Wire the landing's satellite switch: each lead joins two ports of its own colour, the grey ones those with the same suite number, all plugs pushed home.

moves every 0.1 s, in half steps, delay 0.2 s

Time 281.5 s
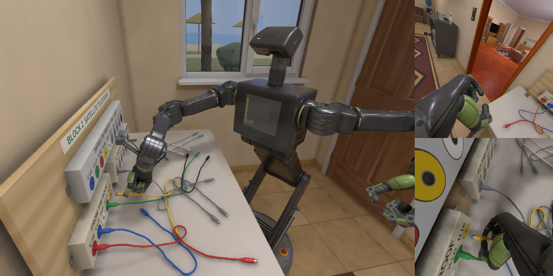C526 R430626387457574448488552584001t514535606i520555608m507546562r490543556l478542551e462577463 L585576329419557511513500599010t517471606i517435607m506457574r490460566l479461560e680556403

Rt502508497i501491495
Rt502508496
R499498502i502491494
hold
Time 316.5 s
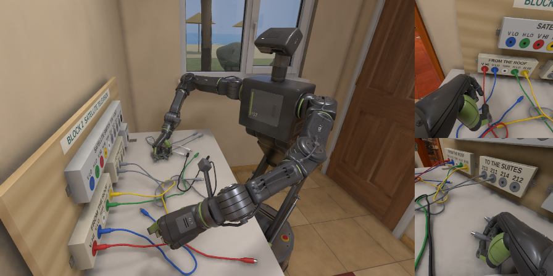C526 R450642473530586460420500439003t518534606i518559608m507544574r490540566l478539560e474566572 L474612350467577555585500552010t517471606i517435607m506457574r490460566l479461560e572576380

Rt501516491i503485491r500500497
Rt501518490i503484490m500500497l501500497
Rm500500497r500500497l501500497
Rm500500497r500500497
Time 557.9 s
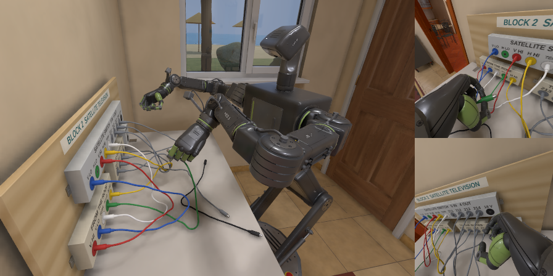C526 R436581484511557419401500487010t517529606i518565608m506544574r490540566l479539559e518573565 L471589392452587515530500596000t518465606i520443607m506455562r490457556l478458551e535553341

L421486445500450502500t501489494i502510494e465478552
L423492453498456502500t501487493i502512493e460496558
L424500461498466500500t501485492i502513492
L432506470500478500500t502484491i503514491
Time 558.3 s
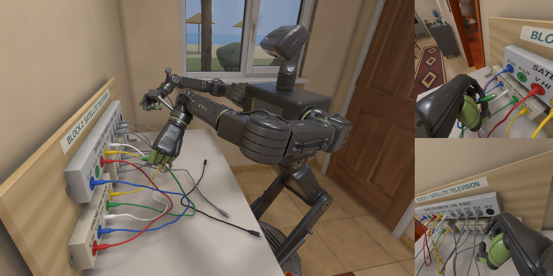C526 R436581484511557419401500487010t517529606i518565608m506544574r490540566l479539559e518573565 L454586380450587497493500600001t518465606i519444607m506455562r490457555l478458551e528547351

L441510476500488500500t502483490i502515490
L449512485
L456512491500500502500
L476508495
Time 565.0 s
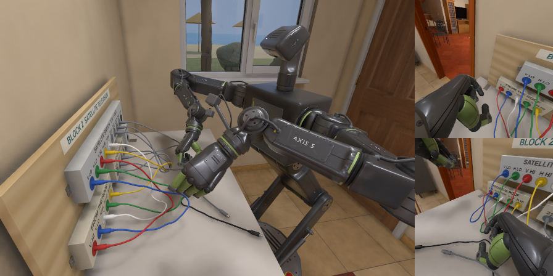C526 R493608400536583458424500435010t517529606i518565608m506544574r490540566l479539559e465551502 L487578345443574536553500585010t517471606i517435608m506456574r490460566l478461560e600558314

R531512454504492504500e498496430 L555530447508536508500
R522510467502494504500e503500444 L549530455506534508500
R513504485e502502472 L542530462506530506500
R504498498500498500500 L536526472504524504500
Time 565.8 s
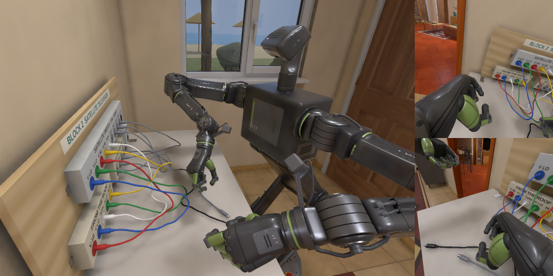C526 R503613385536587465431500428010t517529606i518565608m506544574r490540566l479539559e465551484 L507589326458564565584500554010t517471606i517435608m506456574r490460566l478461560e624563320

hold
R502498502
R500498504
L500496506
hold
R500498504
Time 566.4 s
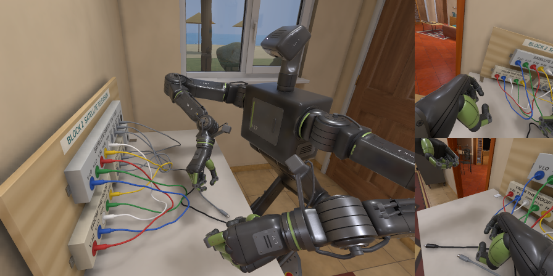C526 R503613386536587465431500428010t517529606i518565608m506544574r490540566l479539559e465551484 L507589326459564565584500554010t517471606i517435608m506456574r490460566l478461560e624563320

hold
hold
B496501500
B484504500
B470507499
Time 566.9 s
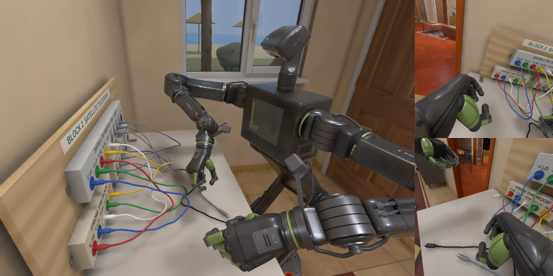C526 R503613386536587465431500428010t517529606i518565608m506544574r490540566l479539559e465551484 L507589326459564565584500554010t517471606i517435608m506456574r490460566l478461560e624563320

B463509499
B467508500
B480505500
hold
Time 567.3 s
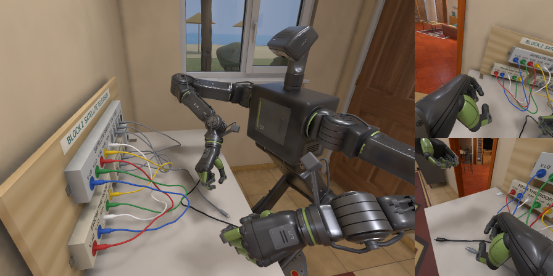C526 R516613389536587465430500428010t517529606i518565608m506544574r490540566l479539559e479551488 L521588330459564565584501553010t517471606i517435608m506456574r490460566l478461560e639563324

hold
hold
hold
hold
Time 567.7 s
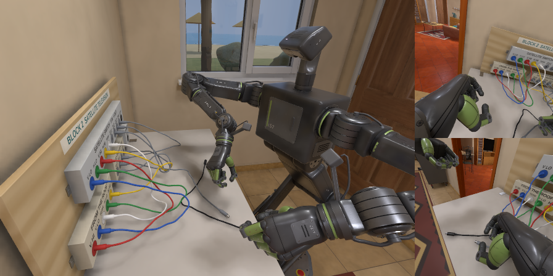C526 R518613390536586465430501428010t517529606i518565608m506544574r490540566l479539559e481551489 L522589330459564565585500553010t517471606i517435608m506456574r490460566l478461560e638563323

hold
hold
hold
hold
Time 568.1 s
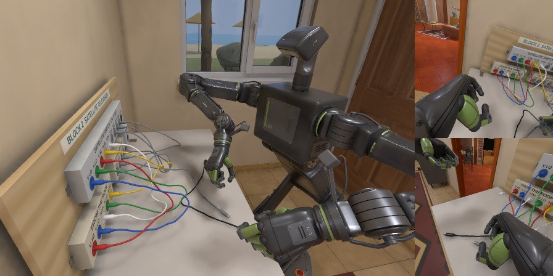C526 R519613390536587465430500428010t517529606i518565608m506544574r490540566l479539559e481551488 L523588330459564565584501554010t517471606i517435608m506456574r490460566l478461560e639563324

R500502502
R504520502
R506540502
R504558502
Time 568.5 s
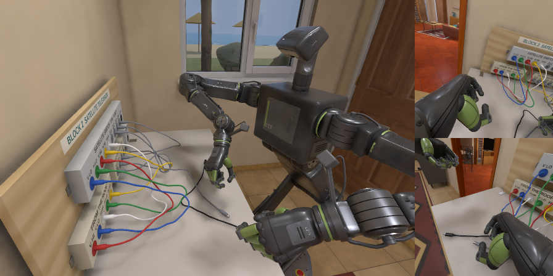C526 R519615390536587465430500428010t517529606i518565608m506544574r490540566l479539559e481553488 L523589330459564565584500554010t517471606i517435608m506456574r490460566l478461560e639563324

R502566504e499554490
R502560504e500548494
R502544502e500538496
R504524502e500524498
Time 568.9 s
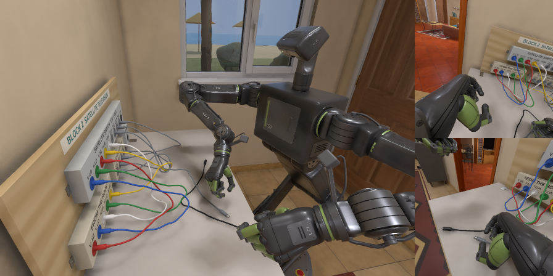C526 R519627390536587465430501428010t517529606i518565608m506544574r490540566l479539559e480564486 L523588330459564565584500554010t517471606i517435608m506456574r490460566l478461560e639563324

Re500506498
hold
hold
R492508494
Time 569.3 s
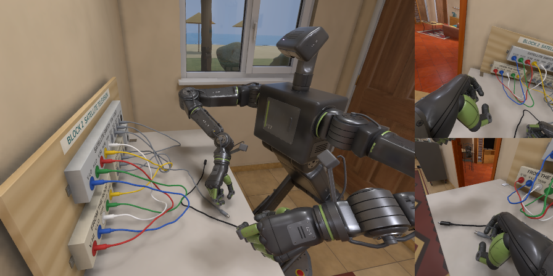C526 R519632390536587465430500428010t517529606i518565608m506544574r490540566l479539559e480567486 L523588330459564565584500554010t517471606i517435608m506456574r490460566l478461560e639563324

R485516485498502500500
R483520483
R485520485500502500500
R492522492
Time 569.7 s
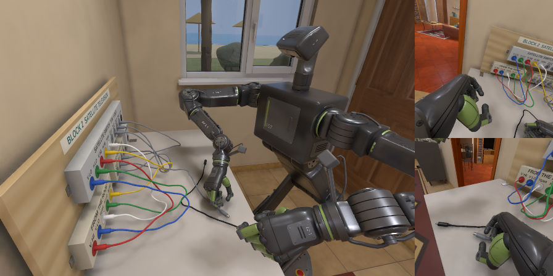C526 R517635387536586465430500429010t517529606i518565608m506544574r490540566l479539559e480569485 L523589330459564565584500554010t517471606i517435608m506456574r490460566l478461560e639563324

R498522498500502502500
R500520500e502516494
R500518502e502512494
R500510502
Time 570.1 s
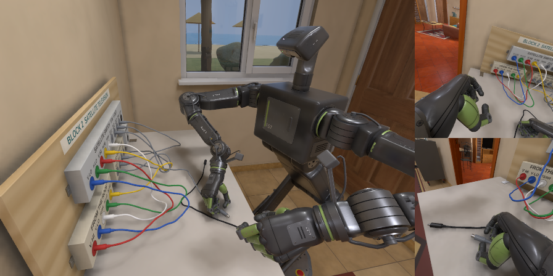C526 R515640385535587465429500430010t517529606i518565608m506544574r490540566l479539559e481573483 L523589330459564565584500554010t517471606i517435608m506456574r490460566l478461560e639563324

hold
Rt500505500i500495500
hold
hold
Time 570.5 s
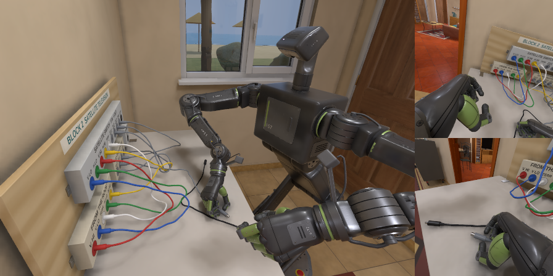C526 R515641385535587464429500430010t517529606i518565607m506544574r490540566l479539559e481574483 L523588330459564565584500554010t517471606i517435608m506456574r490460566l478461560e639563324

Ri501496500
Ri501496500
Rt500498500i501496500
Rt500504498i501494498m500500499r500500499l500500499
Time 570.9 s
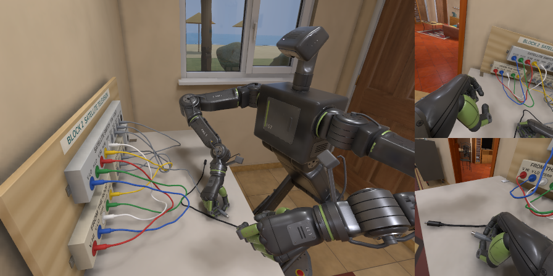C526 R515641385535587464429500430003t518534606i518559607m506544574r490540566l479539559e481574483 L523589330459564565584500554010t517471606i517435608m506456574r490460566l478461560e639563324

Rt501512494i502488493m500500497r500500497l500500497
Rt502519490i503484489l501500497
Ri503484490m500500497r500500497
R502500504m500500497r500500497l501501498
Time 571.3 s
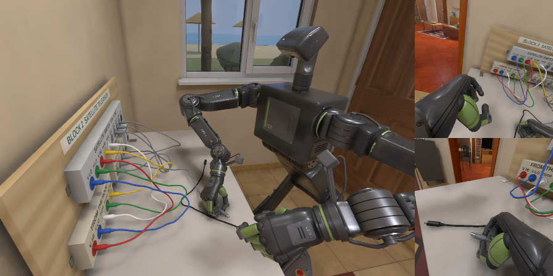C526 R515642385535587464429500430001t518534605i519557607m506544572r490540564l478539558e481574483 L523589330459564565584500554010t517471606i517435608m506456574r490460566l478461560e639563324

Rm500500497l501501498
Rm500500497r500500497l500500498
R500496504m500500497r500500497l500500498
R498472508500504500500
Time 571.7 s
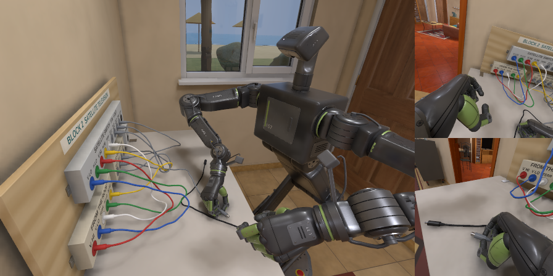C526 R515642385535587464429500430000t518535605i519557607m507544569r490540561l479540555e481574483 L523589330459564565584500554010t517471606i517435608m506456574r490460566l478461560e639563324

R491446516500510500500t502515492i503485491m500500497r500501497l500501498
R472432534500528500500t501511495i502489494m500500497l500501498e492460532
R455428555500544500500t501507497i502492496r500501498e493460546
R446428567500552500500t501508496i502492495m500501498r499501498l500501499e495464552
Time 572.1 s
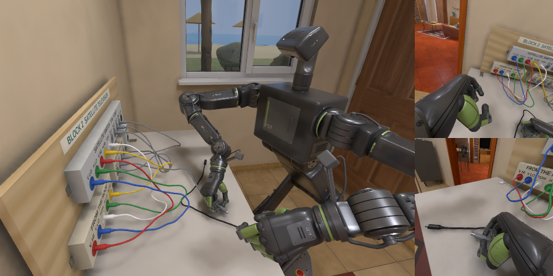C526 R513634387533587462425500434000t518535606i519557608m507544565r490541558l479540553e480568487 L523589330459564565584500553010t517471606i517435608m506456574r490460566l478461560e639563324

R444430567500556500500t501510495i502490494l500501499e499466544 Le500500500
R442432565500556500500t501512493i502488492r499502499e502464534
R438432563500556500500t501514492i502487491e502462534
R436434560500556500500t502516491i503485490e504462526
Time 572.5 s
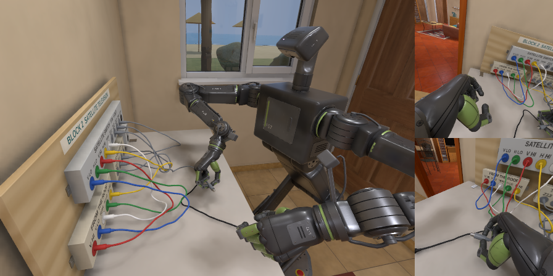C526 R501619401516586452405500469001t518535606i519557608m507545563r490542556l478542551e480561497 L523588331459564565584500554010t517471606i517435608m506456574r490460566l478461560e639563324

R435434558502556500500t502517490i503484489e505464520
R431434558502556500500e507464518
R429436554500556500500e507464516
R429434552500556502500t503517490e508462508
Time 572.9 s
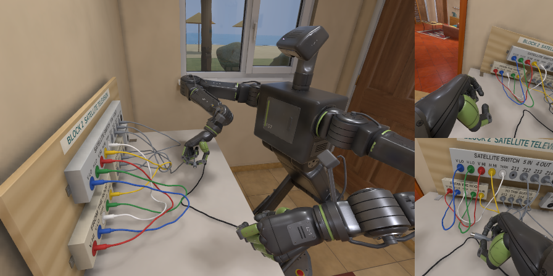C526 R486605414495586450401500511001t517535606i520557608m507545563r490543556l478542551e481553503 L523589330459564565584500554010t517471606i517435608m506456574r490460566l478461560e639563324

R433434548502554502500
R442436539502548500500
R452444529500542500500
R467456516500530500500t502515491i502485490
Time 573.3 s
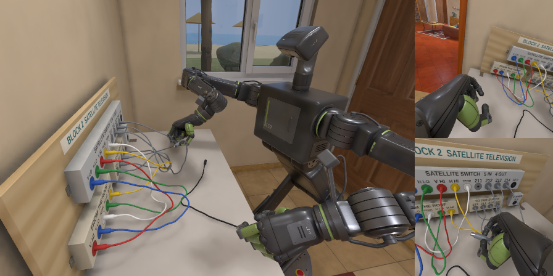C526 R470591425475586456413500550000t518535606i520557608m507545563r490543556l478542551e482545505 L523588330459564565584500554010t517471606i517435608m506456574r490460566l478461560e639563324

R480470507500520500500t502511494i501489493m500500499r500501499
R482472503500518502500t501507497i500492496e507470480
R478472503500520502500e511458479
R464474500500526500500e514454473
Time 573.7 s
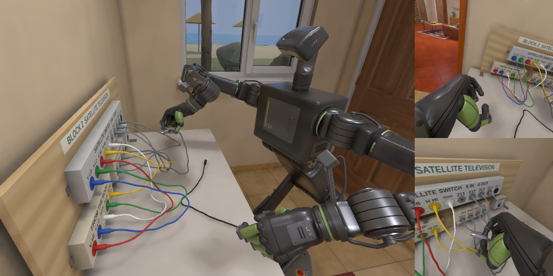C526 R463582428467587462426501567001t518535606i518557608m507545562r490543556l478542551e483541502 L523589330459564565584500554010t517471606i517435608m506456574r490460566l478461560e639563324

R452478499500532500500e514456465
R456484501500526500500e512468469
R466492502500518500500e507484476
R468498502500518502500e501496476
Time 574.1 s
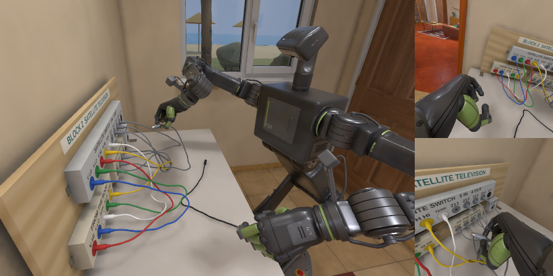C526 R454577427460587470441501581001t518535606i518557608m507545562r490543555l478542551e486532496 L523588330459564565584500554010t517471606i517435608m506456574r490460566l478461560e639563324

R464502502500520502500
R456512499500526500500
R452522497500530500500
R462522500500526502500
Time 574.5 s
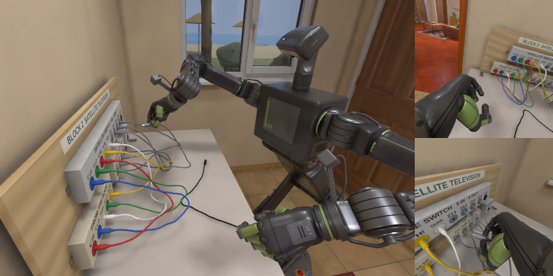C526 R446577427456587477454500589001t518535606i518557608m507545562r490543555l478542551e486533489 L523588331459564565584500554010t517471606i517435608m506456574r490460566l478461560e639563324

R476520501500518502500
R480522501500514500500t501508496m500500501
R474526501500516500500
R458528496500514502500
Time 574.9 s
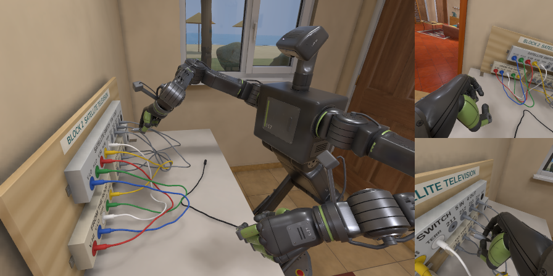C526 R438583427452587485470500595001t518535606i518557608m507545562r490543555l478542551e485537482 L523589330459564565584500554010t517471606i517435608m506456574r490460566l478461560e639563324

R444530491500510502500
R444524491500506500500t501509496i502492495e506520458
R452516493t501511495i502490494e506518466
R474504499498500502500t502512494i503488493e503510484
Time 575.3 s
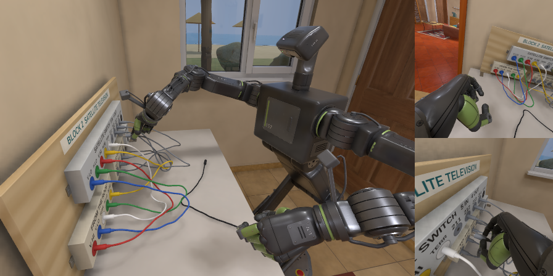C526 R427590425451587490480500598001t518535606i518557608m507545563r490543555l478542551e485543473 L523589330459564565584500554010t517471606i517435608m506456574r490460566l478461560e639563324

R492500504t502514492i503487491
R500496504t502513493i503488492 L502496504
Rt501508496i502492495m500500499
Ri502493496
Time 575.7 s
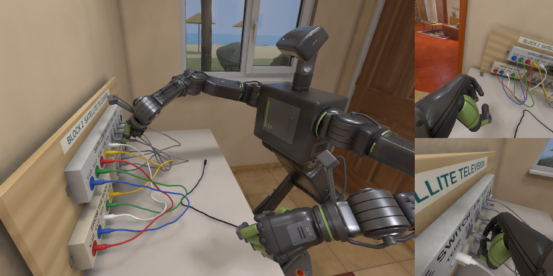C526 R422591424451587490480500598001t518535606i518557608m507545563r490543555l478542551e485544471 L523588330459564565584500554010t517471606i517435608m506456574r490460566l478461560e639563324

R500496502500504494500
R500496504501508490500
R502498502501508490500
R500498502500506494500
